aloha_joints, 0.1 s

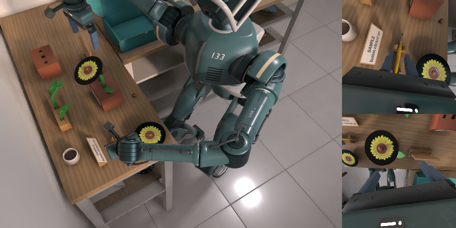R joints 146 59 -113 97 -59 113 -142, 380 -331 1078, 0 -1 -100, 0 -100 1, 110. L joints 93 18 -97 70 131 -63 116, 514 -45 850, -18 -63 -76, -96 27 0, 30. Torso joints 246. Base. Camera 747 438 1755, -41 -39 -82, -69 72 0
[1.617, 0.320, -1.696, 1.229, 2.283, -1.105, 2.017, 0.27, 2.550, 1.030, -1.976, 1.689, -1.036, 1.966, -2.475, 1.00, 0.246, 0.000, 0.000, 0.000]

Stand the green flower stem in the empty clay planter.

[1.661, 0.323, -1.669, 1.230, 2.294, -1.148, 2.049, 0.27, 2.550, 1.030, -1.976, 1.689, -1.036, 1.966, -2.475, 1.00, 0.246, 0.000, 0.000, 0.000]
